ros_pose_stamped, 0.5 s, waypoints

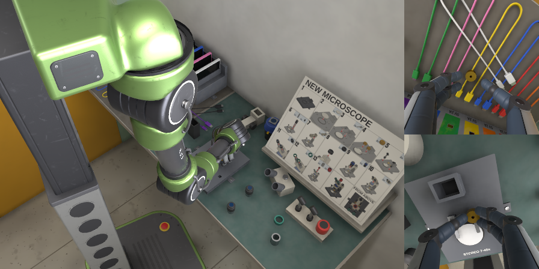R 395 52 768, 0 0 -100, 5 -100 0, 13, tips 0 -15 144, 12 14 145, -12 15 146. L 255 641 770, 0 0 -100, -60 80 0, 33, tips 0 26 146, 12 -24 146, -12 -25 147. Base. Camera -59 -692 1991, 28 56 -78, 89 -45 0
right_pose: {position: {x: 0.3949, y: 0.0524, z: 0.7683}, orientation: {x: -1.000, y: -0.023, z: 0.002, w: 0.001}}
right_gripper: {position: 0.0130}
right_thumb: {thumb_x: 0.0000, thumb_y: -0.0153, thumb_z: 0.1440}
right_index: {index_x: 0.0115, index_y: 0.0142, index_z: 0.1453}
right_middle: {middle_x: -0.0115, middle_y: 0.0154, middle_z: 0.1457}
left_pose: {position: {x: 0.2550, y: 0.6413, z: 0.7702}, orientation: {x: 0.316, y: -0.949, z: 0.002, w: 0.001}}
left_gripper: {position: 0.0333}
left_thumb: {thumb_x: 0.0000, thumb_y: 0.0259, thumb_z: 0.1456}
left_index: {index_x: 0.0115, index_y: -0.0243, index_z: 0.1464}
left_middle: {middle_x: -0.0115, middle_y: -0.0246, middle_z: 0.1470}
base: {forward: 0.0000, left: 0.0000, turn_left: 0.000}

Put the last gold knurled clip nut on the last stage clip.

right_pose: {position: {x: 0.3915, y: 0.0517, z: 0.7742}, orientation: {x: -0.985, y: -0.172, z: -0.003, w: -0.002}}
right_gripper: {position: 0.0145}
right_thumb: {thumb_x: 0.0000, thumb_y: -0.0167, thumb_z: 0.1442}
right_index: {index_x: 0.0115, index_y: 0.0159, index_z: 0.1453}
right_middle: {middle_x: -0.0115, middle_y: 0.0169, middle_z: 0.1458}
left_pose: {position: {x: 0.2544, y: 0.6414, z: 0.7704}, orientation: {x: 0.316, y: -0.949, z: 0.002, w: 0.000}}
left_index: {index_x: 0.0115, index_y: -0.0245, index_z: 0.1463}
left_middle: {middle_x: -0.0115, middle_y: -0.0247, middle_z: 0.1469}
base: {forward: -0.0001, left: 0.0001, turn_left: 0.000}
